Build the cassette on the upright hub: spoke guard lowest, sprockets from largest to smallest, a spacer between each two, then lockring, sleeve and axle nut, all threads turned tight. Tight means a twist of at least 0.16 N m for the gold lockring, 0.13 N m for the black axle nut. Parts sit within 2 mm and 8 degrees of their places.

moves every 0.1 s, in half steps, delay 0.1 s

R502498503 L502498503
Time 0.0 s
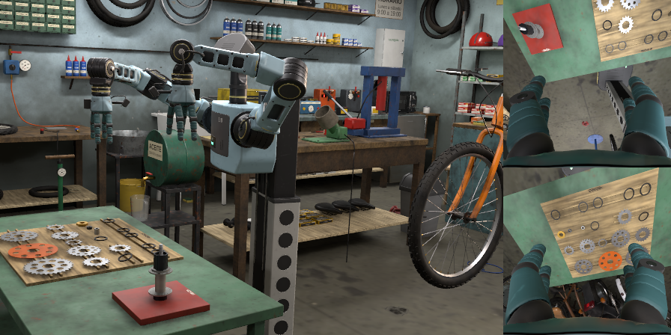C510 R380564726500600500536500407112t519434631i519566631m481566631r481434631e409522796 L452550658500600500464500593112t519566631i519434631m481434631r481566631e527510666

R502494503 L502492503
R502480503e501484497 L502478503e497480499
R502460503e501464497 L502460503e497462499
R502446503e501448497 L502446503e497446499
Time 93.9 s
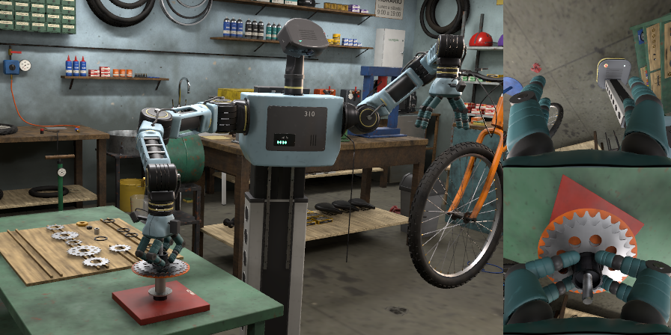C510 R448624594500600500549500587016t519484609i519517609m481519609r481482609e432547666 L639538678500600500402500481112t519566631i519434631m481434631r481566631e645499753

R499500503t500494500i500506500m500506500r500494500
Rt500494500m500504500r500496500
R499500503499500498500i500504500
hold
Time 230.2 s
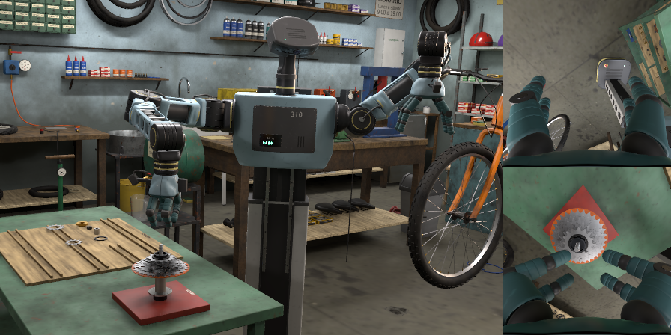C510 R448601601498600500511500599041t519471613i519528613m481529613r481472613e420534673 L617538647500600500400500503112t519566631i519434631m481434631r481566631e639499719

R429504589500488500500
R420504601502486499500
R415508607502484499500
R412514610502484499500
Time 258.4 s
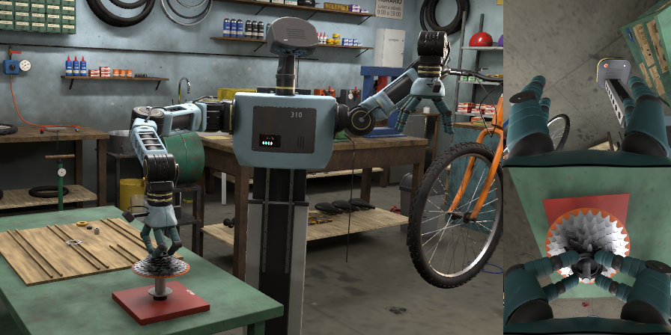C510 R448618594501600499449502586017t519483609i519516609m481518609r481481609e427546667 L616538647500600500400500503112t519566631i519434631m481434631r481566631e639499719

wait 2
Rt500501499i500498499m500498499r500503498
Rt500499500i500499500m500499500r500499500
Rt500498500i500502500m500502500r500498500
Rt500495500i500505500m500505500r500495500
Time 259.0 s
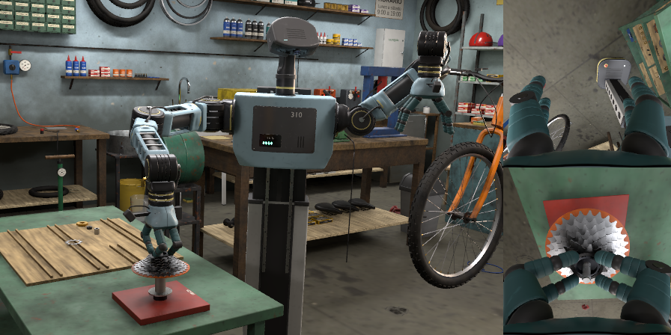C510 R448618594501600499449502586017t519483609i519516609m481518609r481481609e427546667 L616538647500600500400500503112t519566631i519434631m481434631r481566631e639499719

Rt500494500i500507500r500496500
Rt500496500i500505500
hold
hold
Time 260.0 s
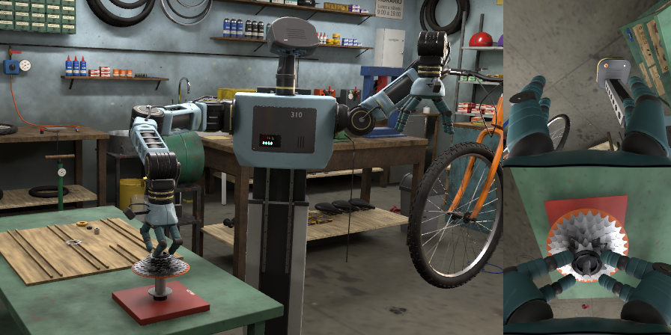C510 R448615594501600498449502586033t519475610i519525610m481524610r481475610e426544668 L616538647500600500400500503112t519566631i519434631m481434631r481566631e639499719

R491426512500498500500
R484436524
R472454535
R463468548
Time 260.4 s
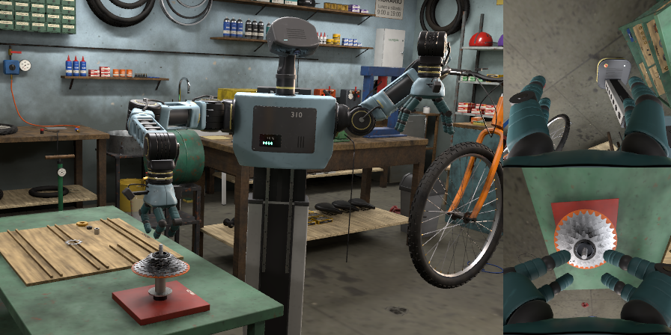C510 R446603597501600498449502586038t519473611i519527611m481527611r481473611e422540671 L617538647500600500400500503112t519566631i519434631m481434631r481566631e639499719

R451484562
R440494575
R429502589502498499500e437496582
R421508598
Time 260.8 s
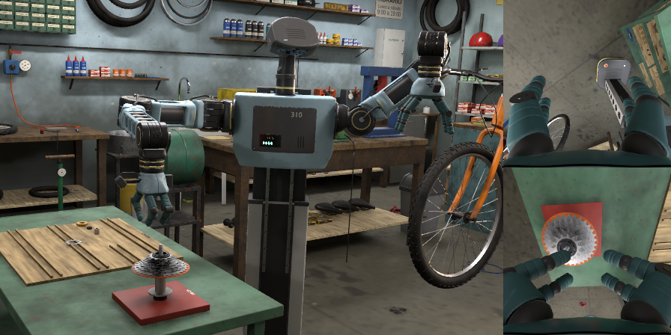C510 R437601608501600498448502586038t519473611i519527611m481527611r481473611e412539682 L616538647500600500400500503112t519566631i519434631m481434631r481566631e639499719

R416514606
R416522608503498501500
R416530608
R417538607503498501500
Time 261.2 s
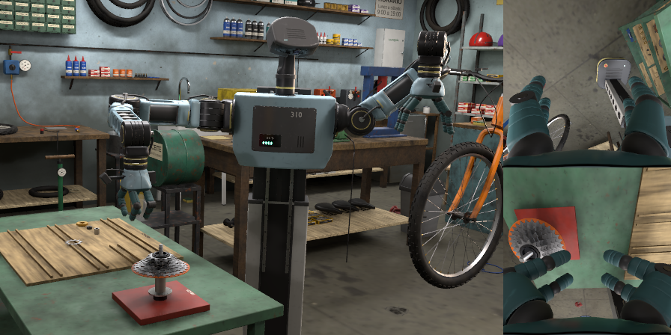C510 R425603623501600498448502585038t519473611i519527611m481527611r481473611e402540700 L616538647500600500400500503112t519566631i519434631m481434631r481566631e639499719

R416542606503498501500
R416542606
R416542606503498501500
R419540606
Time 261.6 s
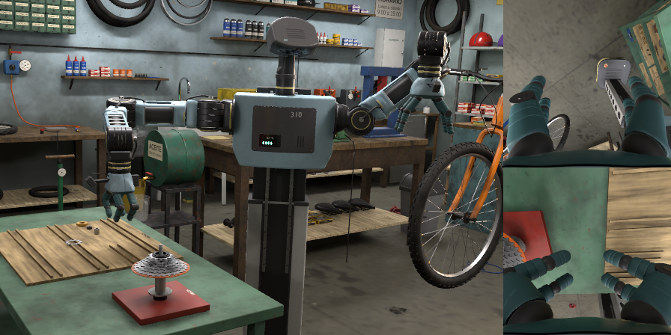C510 R411610641500600498447502585038t519473611i519527611m481527611r481473611e399544719 L616538647500600500400500503112t519566631i519434631m481434631r481566631e639499719

R418542605503498501500
R418540605
R418542605502498499500e514510587
R418540605500498500500e518510585
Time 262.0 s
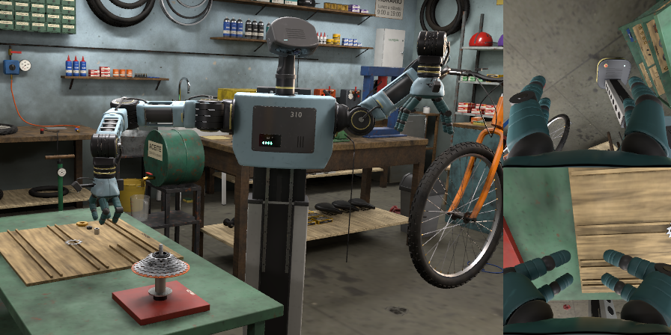C510 R397617658501600499446501584038t519473611i519527611m481527611r481473611e400545735 L616538647500600500400500503112t519566631i519434631m481434631r481566631e639499719

R420540604e520506577
R420540604501498502500e521506567
R420540604501498502500
R420540604
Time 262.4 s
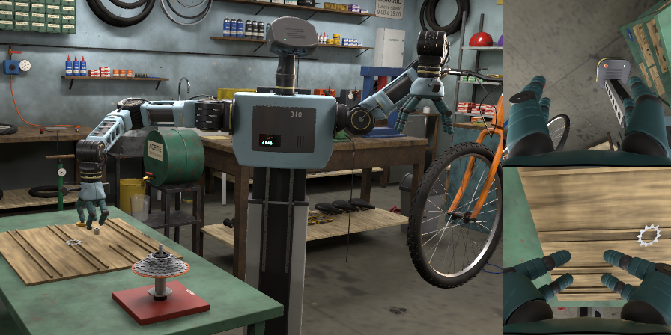C510 R383624675501600499445501583038t519473611i519527611m481527611r481473611e403546747 L616538647500600500400500503112t519566631i519434631m481434631r481566631e639499718

R424540599501498502500
R429538591501498502500
R441538577e509504518
R453538563e507512512
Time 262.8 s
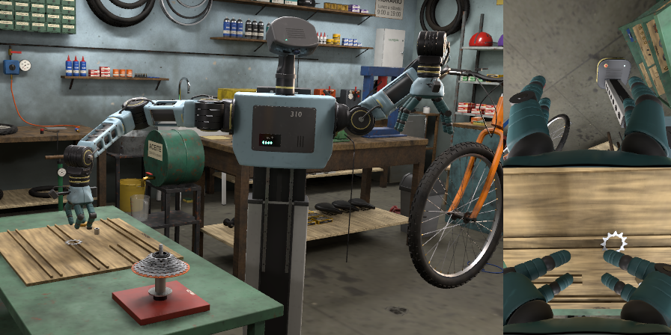C510 R370631691501600500444501583038t519473611i519527611m481527611r481473611e406546752 L616538647500600500400500503112t519566631i519434631m481434631r481566631e639499719

R467540543
R480540526501498502500
R493530511
hold
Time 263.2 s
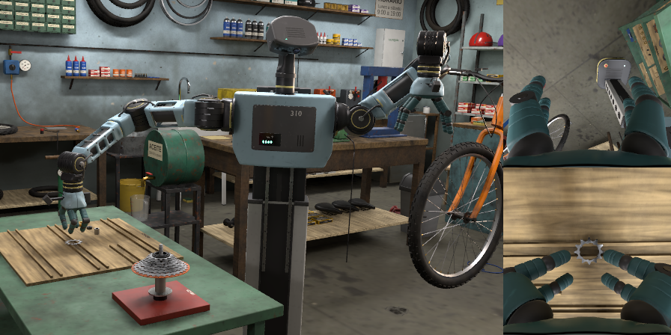C510 R365638698501600500443500582038t519473611i519527611m481527611r481473611e406548752 L616538647500600500400500503112t519566631i519434631m481434631r481566631e639498719

R501502502
hold
hold
hold
hold
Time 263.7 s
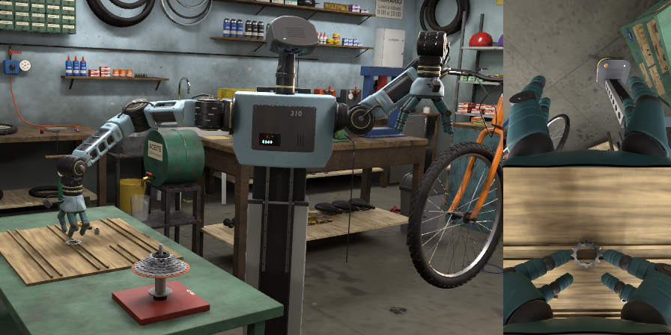C510 R365639699500600500443500582038t519473611i519527611m481527611r481473611e406548752 L616538647500600500400500503112t519566631i519434631m481434631r481566631e639498719

R503500498
hold
hold
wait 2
R501510502
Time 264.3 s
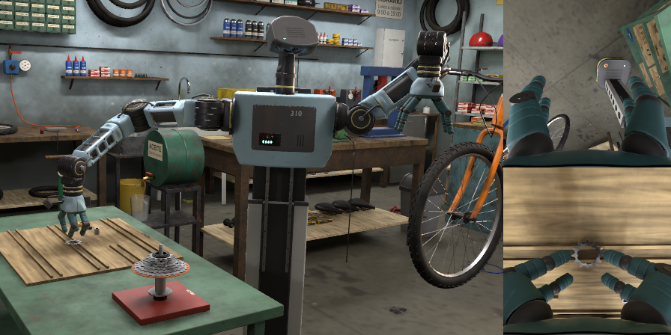C510 R365639698500600500443500582038t519473611i519527611m481527611r481473611e405548751 L616538647500600500400500503112t519566631i519434631m481434631r481566631e639498719

R501520502
R503530501
R500532500
R500528500
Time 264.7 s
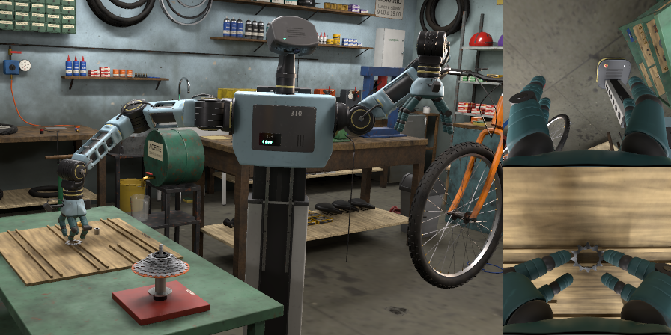C510 R365644698500600501443500582038t519473611i519527611m481527611r481473611e405548749 L616538647500600500400500503112t519566631i519434631m481434631r481566631e639498719

R501522502
hold
hold
Rt500499501
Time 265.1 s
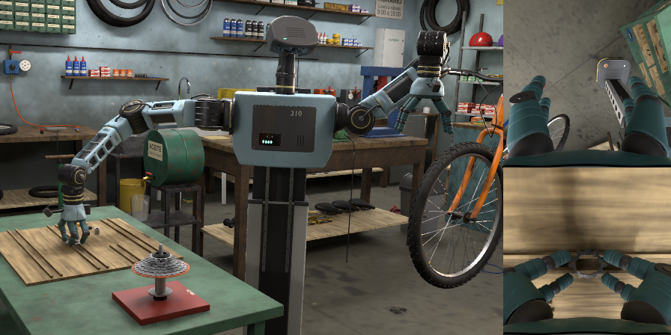C510 R365646698500600500443500582037t519473611i519527611m481527611r481473611e404549748 L616538647500600500400500503112t519566631i519434631m481434631r481566631e639498719

Rt500504498i500496498m500496498r500504498
Rt500510498i500490498m500490498r500510498
Ri500490498m500490498
Rt500502499i500496499m500496499r500504499
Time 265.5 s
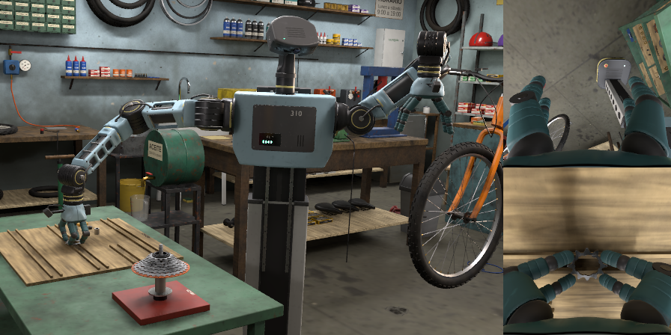C510 R365646698500600500443500582030t519477611i519524611m481524611r481477611e404549748 L616538647500600500400500503112t519566631i519434631m481434631r481566631e639498719

Rt500503497i500495496m500495496r500504496
Rt500505496i500493495m500492495r500507495
Ri500492495m500492495r500508495
hold
hold
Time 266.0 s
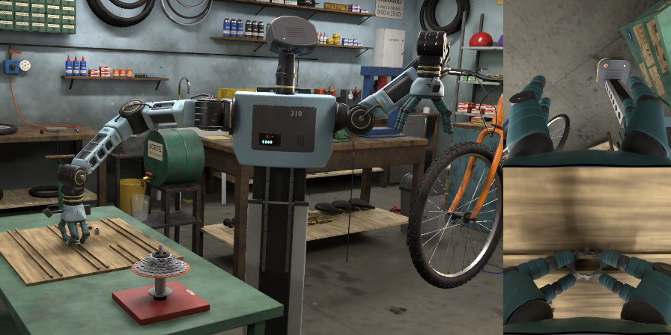C510 R365646698500600500443500582030t519477610i519524610m481524610r481477610e404549748 L616538647500600500400500503112t519566631i519434631m481434631r481566631e639498719

R500496500
R500490500
R501482502
R501478502
R502472503e507500516
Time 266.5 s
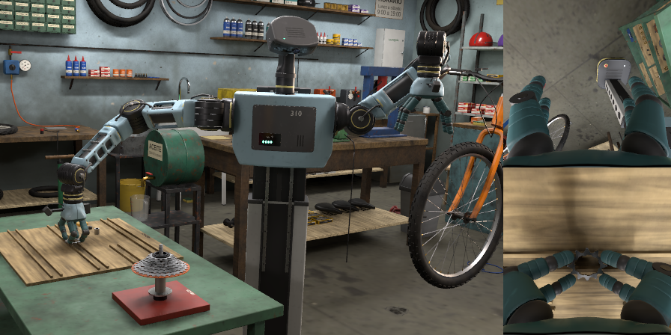C510 R365644698500600500443500582030t519477610i519524610m481524610r481477610e404548749 L616538647500600500400500503112t519566631i519434631m481434631r481566631e639498719

R501470502
hold
R501488502
R501496502
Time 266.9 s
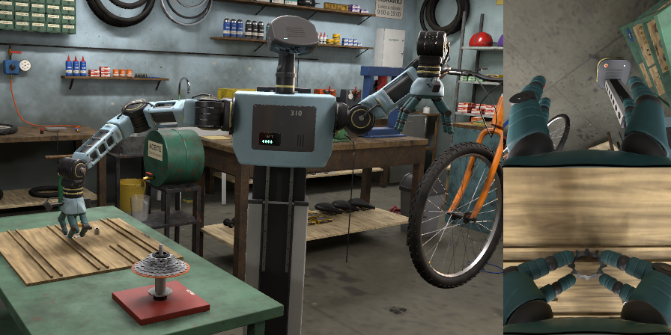C510 R365640698500600500443500582030t519477610i519524610m481524610r481477610e405548751 L616538647500600500400500503112t519566631i519434631m481434631r481566631e639498719

hold
hold
R513492487
R527486470
R542476449
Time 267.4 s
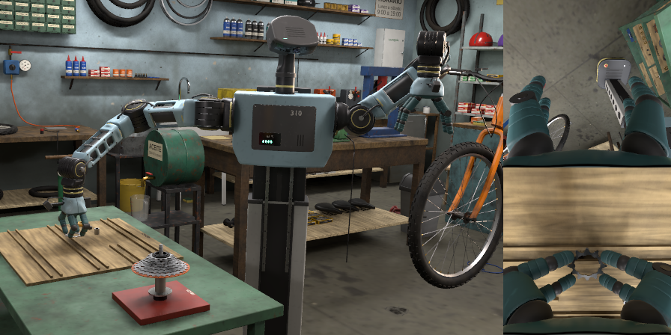C510 R366640696500600500443500582030t519477610i519524610m481524610r481477610e405548751 L616538647500600500400500503112t519566631i519434631m481434631r481566631e639498719

R553470436502500499500
R562466424e489500474
R568462418501502497500
R570460414501502497500
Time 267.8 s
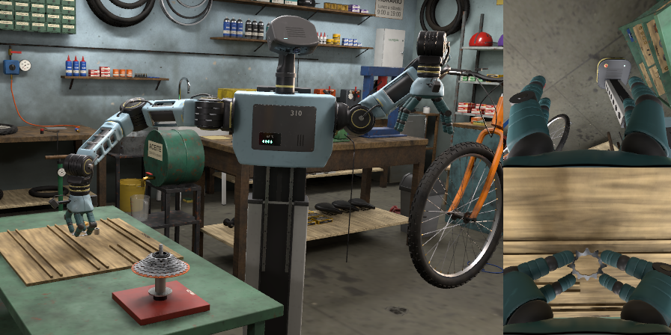C510 R376634685501600501443499582030t519477610i519524610m481524610r481477610e404547747 L616538647500600500400500503112t519566631i519434631m481434631r481566631e639498719

R572460413
R573462415501500497500
R571460416501500497500
R571460416e486500441
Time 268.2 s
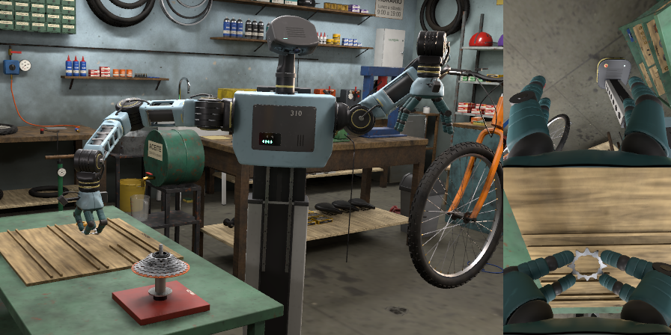C510 R388628670502600502443499583030t519477610i519524610m481524610r481477610e401546739 L616538647500600500400500503112t519566631i519434631m481434631r481566631e639498719

R570460414501500497500
R573460415501500497500
R571460416
R571460416501500497500
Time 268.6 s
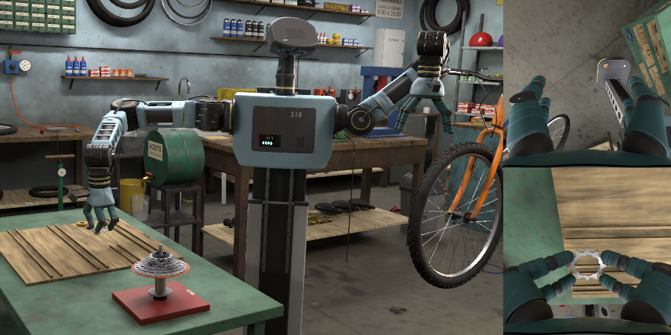C510 R399621655503600503444499583030t519477610i519524610m481524610r481477610e399545727 L616538647500600500400500503112t519566631i519434631m481434631r481566631e639499719

R571460416501500497500
R570460414
R573460415501502497500
R572460413
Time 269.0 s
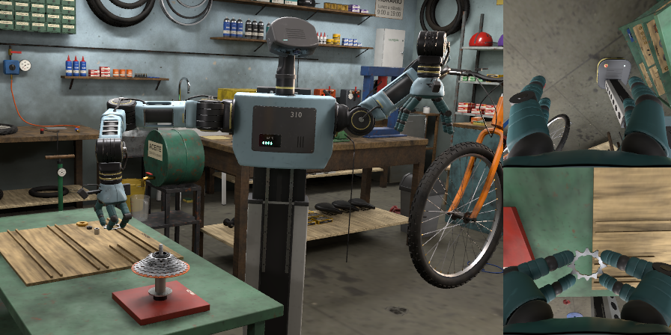C510 R411615640504600503444499583030t519477610i519524610m481524610r481477610e399543713 L616538647500600500400500503112t519566631i519434631m481434631r481566631e639499719

R571460416e524480407
R571462416499500498500e529476408
R571464416501500497500
R572468413
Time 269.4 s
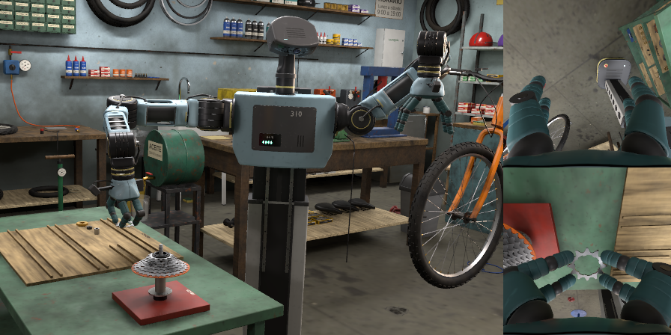C510 R423609626505600504444499583030t519477610i519524610m481524610r481477610e403540697 L616538647500600500400500503112t519566631i519434631m481434631r481566631e639499719

R573474412
R575482411499500498500
R575488411
R573494415499500498500
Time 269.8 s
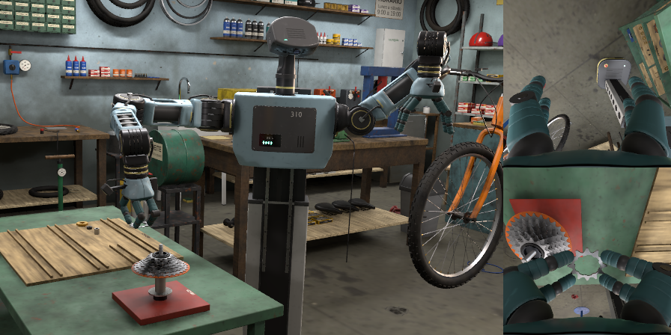C510 R435606611506600505444499583030t519477610i519524610m481524610r481477610e412538681 L616538647500600500400500503112t519566631i519434631m481434631r481566631e639499719

R569498420499500498500
R559508430
R547518442
R534534459
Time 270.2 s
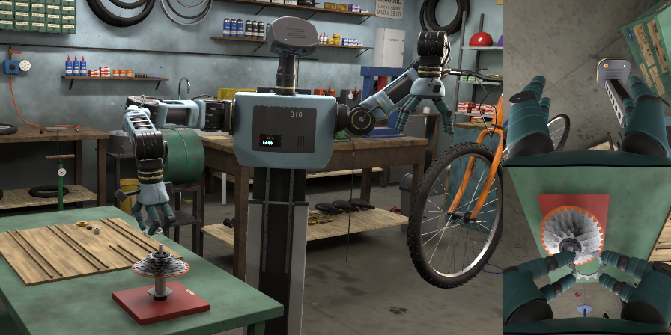C510 R445606598507600506444499583030t519477610i519524610m481524610r481477610e424540669 L617538647500600500400500503112t519566631i519434631m481434631r481566631e639499719

R521546473497500499500
R511550487
R504546495
R500532500
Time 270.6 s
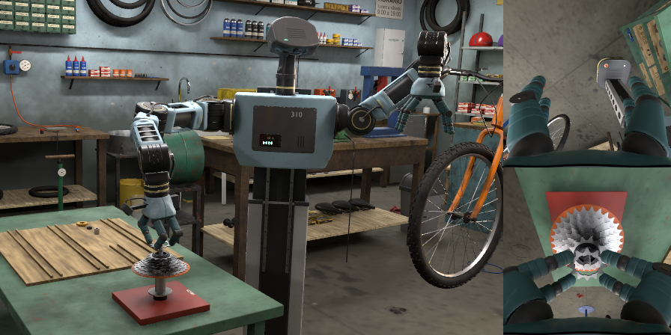C510 R449615594508600505444500583030t519477610i519524610m481524610r481477610e430544665 L616538647500600500400500503112t519566631i519434631m481434631r481566631e639499719

hold
R499504503500502500500
hold
R499498503
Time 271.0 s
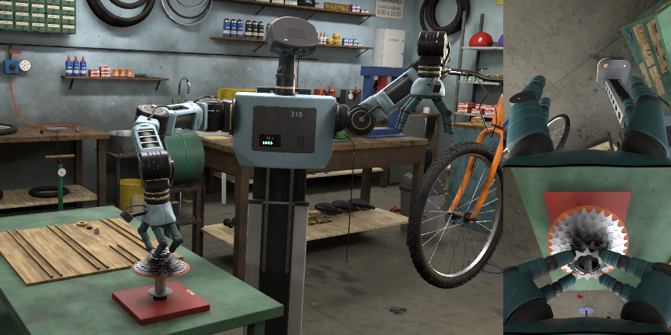C510 R448616594508600505445500584030t519477610i519524610m481524610r481477610e430545665 L617538647500600500400500503112t519566631i519434631m481434631r481566631e639499719

hold
R498502504
R498504504
R498508504
R498508504
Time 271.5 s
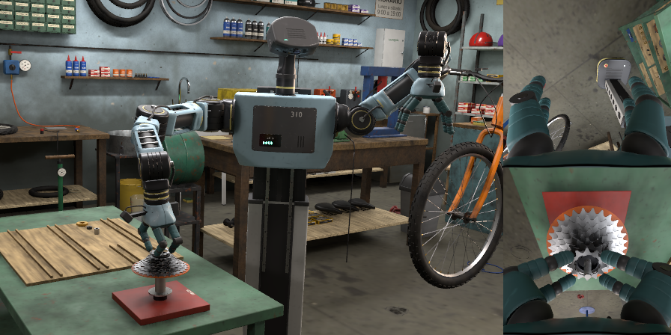C510 R448617594508600505445500584030t519477610i519524610m481524610r481477610e430545665 L616538647500600500400500503112t519566631i519434631m481434631r481566631e639499719

R499506503
R502504503
R503502505497498502500
R503502505494498506500
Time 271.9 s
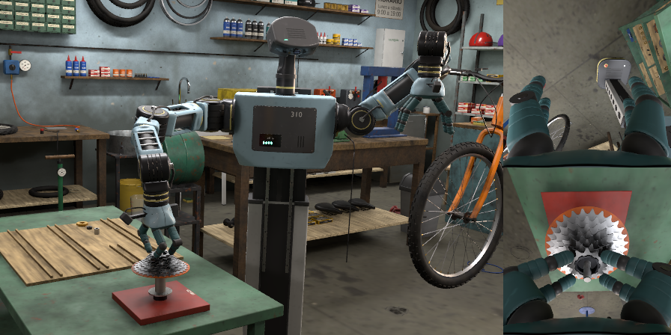C510 R448618594507600505445500583030t519477610i519524610m481524610r481477610e430545665 L617538647500600500400500503112t519566631i519434631m481434631r481566631e639499719

R500502504493498509500
R499502503493500511500
R499502503494500510500
hold
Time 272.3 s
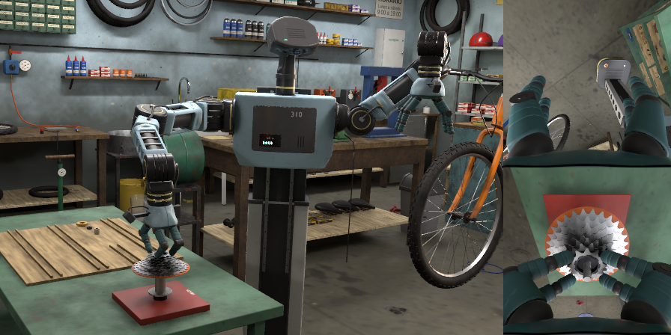C510 R448618594501600501444500583030t519477610i519524610m481524610r481476610e428544666 L617538647500600500400500503112t519566631i519434631m481434631r481566631e639499719

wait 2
Rt500504498i500494497m500493496r500506497
Rt500501499i500498499m500498499r500502499
Rt500499500i500501500m500501500r500499500
Rt500497501i500503501m500503501r500497501
Rt500496502i500504502m500504502r500496502
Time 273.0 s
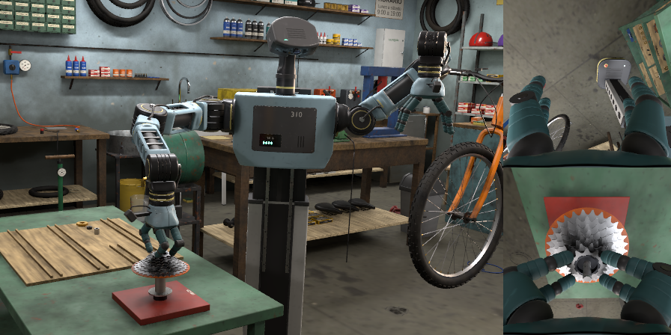C510 R448618594500600501444500583033t519475610i519525610m481525610r481475610e428544666 L617538647500600500400500503112t519566631i519434631m481434631r481566631e639499719

hold
Rr500498501
hold
Rt500501499i500498499m500498499r500502499
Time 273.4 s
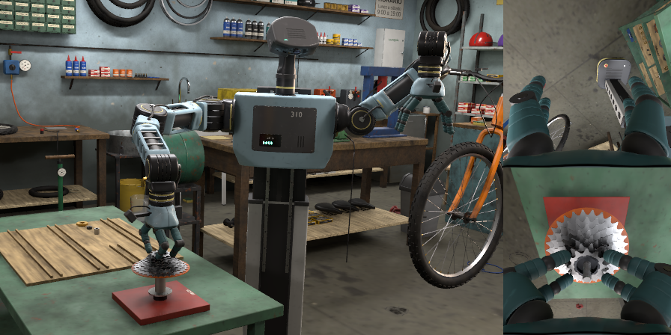C510 R448618594500600501444500583038t519473611i519527612m481528612r481473612e428544666 L617538647500600500400500503112t519566631i519434631m481434631r481566631e639499719

Rt500503499i500495498m500495498r500505498
Rt500505498i500492497m500492497r500507497
Rt500503499i500496498m500496498r500504498
hold
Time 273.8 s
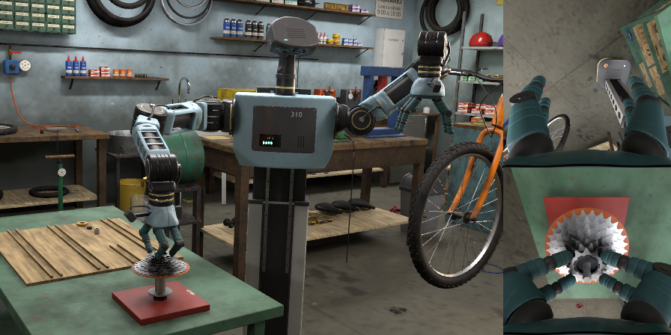C510 R448618594500600501444500583030t519477610i519523610m481523610r481477610e428544666 L617538647500600500400500503112t519566631i519434631m481434631r481566631e639499719

Rt500499500i500500499m500500499r500501499
R501490502i500501500m500501500r500499500
R499472503t500498500
R499448503500504500500
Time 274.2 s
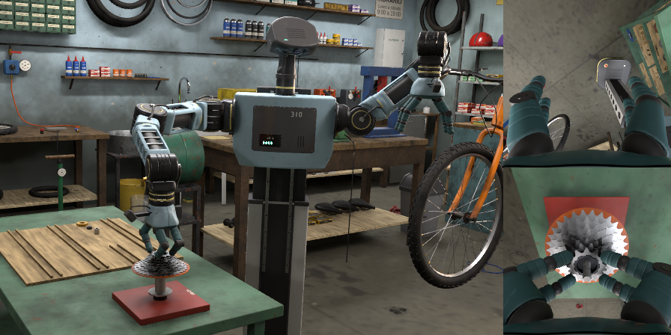C510 R448617594500600501444500583032t519476610i519524610m481524610r481476610e428543666 L616538647500600500400500503112t519566631i519434631m481434631r481566631e639499719

R499430505500508500500i500501500m500501500
R495426512500514500500
R488432523500516500500t500501500e477462520
R479446536500516500500e468466528
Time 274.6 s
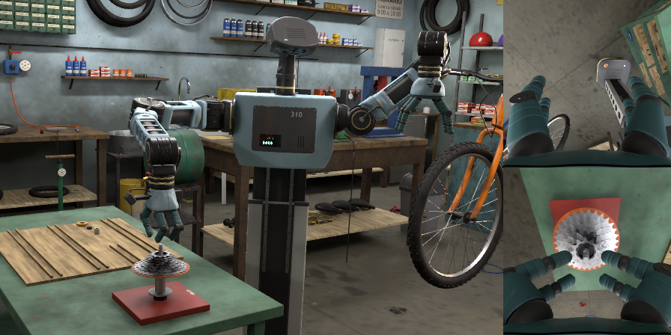C510 R448606596500600500450500587033t519475610i519524610m481524610r481476610e425538668 L617538647500600500400500503112t519566631i519434631m481434631r481566631e639499719

R471462550500516500500e456478540
R461480567500518500500e444490554
R452492584502520499500
R443500599502524499500
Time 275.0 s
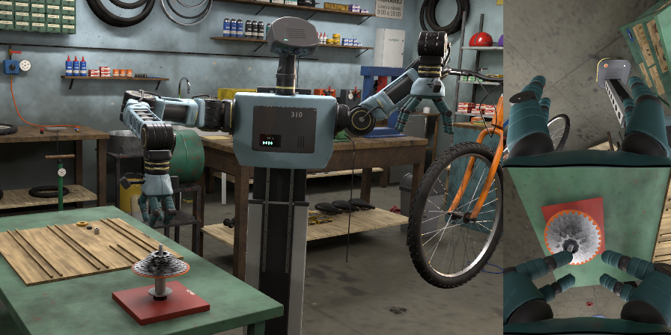C510 R442601605500600499459501591033t519476610i519525610m481524610r481476610e416535677 L617538647500600500400500503112t519566631i519434631m481434631r481566631e639499719

R435506611502528499500
R431510618502530499500
R428516622502530499500
R429522624502530499500
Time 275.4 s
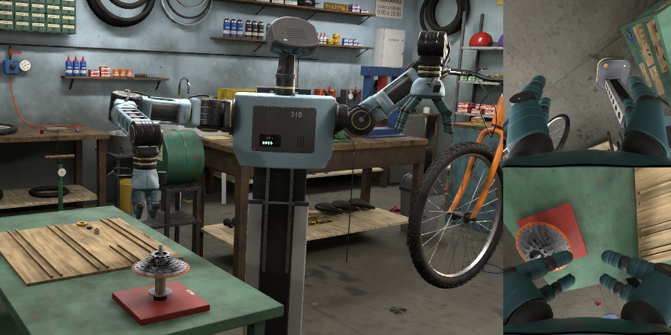C510 R431602624500600499474501597033t519476610i519525610m481525610r481476610e404538696 L616538647500600500400500503112t519566631i519434631m481434631r481566631e639499719

R431526623503530501500
R431530623503530501500
R430530621503530501500
R430530621502530499500
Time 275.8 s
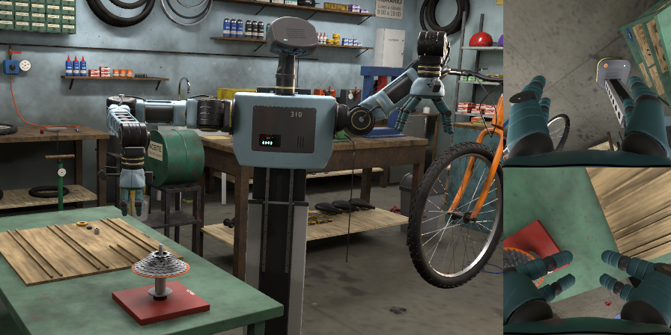C510 R419607644500600499491501600033t519476610i519525610m481525610r481476610e399543718 L616538647500600500400500503112t519566631i519434631m481434631r481566631e639499719

R430530621502530499500e509536632
R430530621503530501500e518534629
R432530620503530501500e529532623
R433530622503530501500e538526619
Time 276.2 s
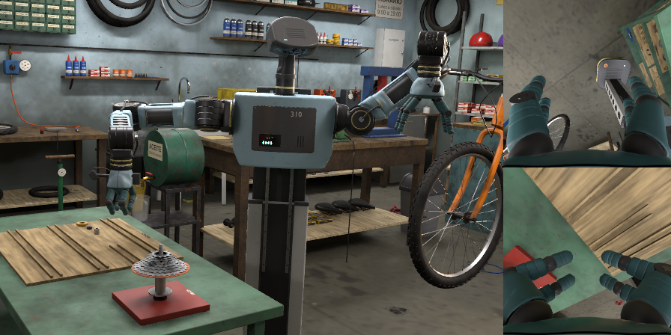C510 R408612663500600499509501600033t519476610i519525610m481525610r481476610e401549740 L616538647500600500400500503112t519566631i519434631m481434631r481566631e639499719

R431530623503532501500e546520612
R431530623503532501500e552514607
R428530622503530501500e553508594
R428530622503530501500e556504586
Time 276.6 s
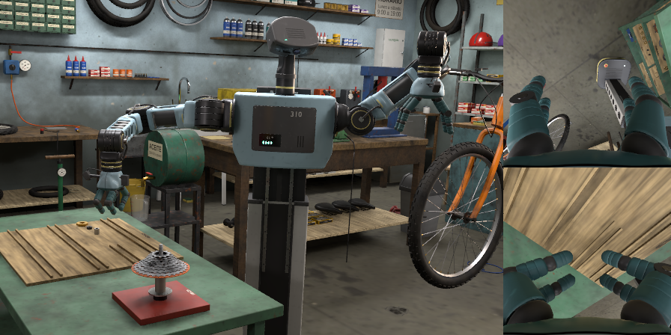C510 R396617683501600499526500596033t519476610i519525610m481525610r481476610e409552758 L616538647500600500400500503112t519566631i519434631m481434631r481566631e639499718

R427530620501530502500e556504574
R428530617501530502500e551498563
R427530616500530500500e542476552
R427528616500530500500e524446532
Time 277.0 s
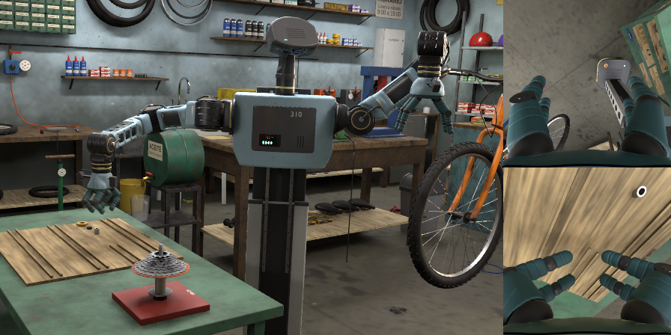C510 R384622703501600499542500591033t519476610i519525610m481525610r481476610e418551769 L616538647500600500400500503112t519566631i519434631m481434631r481566631e639498718

R424528615501530502500e512428521
R424526615501530502500e504426507
R424526615501532502500e499434498
R425526617501532502500e495444491
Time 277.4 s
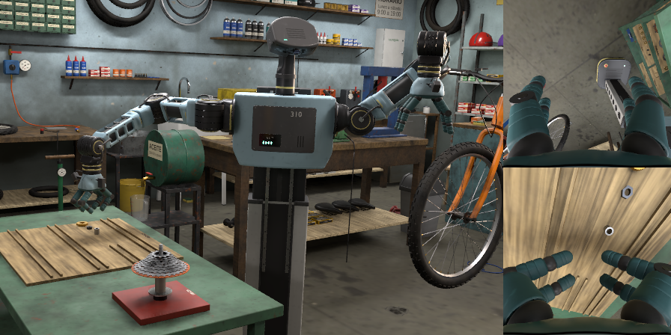C510 R372627722501600499558500582033t519476610i519525610m481525610r481476610e420540772 L616538647500600500400500503112t519566631i519434631m481434631r481566631e639499719

R428526617501530502500e492474491
R435526613501528502500
R445524607501526502500
R457526593501524502500
